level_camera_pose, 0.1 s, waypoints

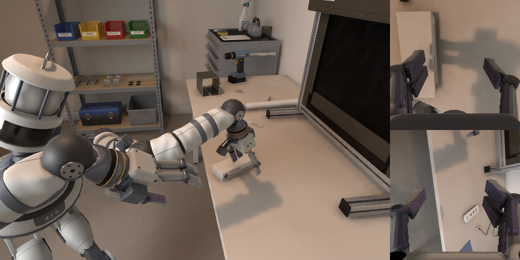R -43 367 397, 62 66 42, 74 -67 -3, 88. L 168 524 684, 29 94 19, 54 0 -84, 88. Camera 1339, -1 50 87, 100 1 0
R489592349562566542574433497088 L542631421529594519554500416088

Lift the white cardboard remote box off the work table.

R489592349562566542574433496088 L535631424529594519553501415088
